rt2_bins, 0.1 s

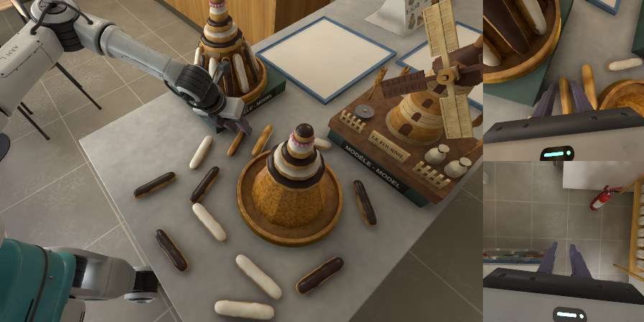R 503 -364 314, 13 -22 -97, -87 -50 0, 32. L 512 479 23, 35 22 -91, 87 -44 23, 40. Base. Camera 514 -5 608, -1 54 -84, 100 -5 -5

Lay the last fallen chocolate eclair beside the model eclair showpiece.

0 128 128 128 128 128 128 192 128 128 131 128 128 128 174 128 128 128
